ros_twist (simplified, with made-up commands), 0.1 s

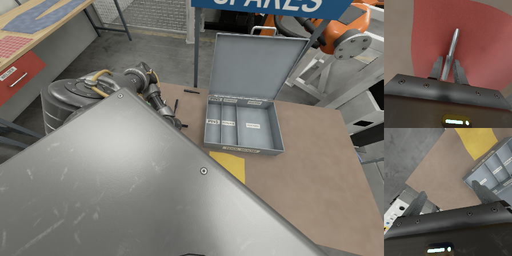R 408 -276 1317, 0 0 -100, 0 100 0, 110. L 171 278 833, 0 0 -100, -87 -50 0, 26. Base. Head 42 62. Camera 98 43 1561, 35 32 -88, 67 -74 0

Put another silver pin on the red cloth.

right_twist: {linear: {x: 0.000, y: 0.000, z: 0.000}, angular: {x: 0.00, y: 0.00, z: 0.00}}
right_gripper: {position: 0.110}
left_twist: {linear: {x: 0.001, y: 0.001, z: 0.065}, angular: {x: -0.03, y: -0.03, z: -0.02}}
left_gripper: {position: 0.026}
cmd_vel: {linear: {x: 0.000, y: 0.000}, angular: {z: 0.00}}
head: {pan: 0.00, tilt: 0.00}
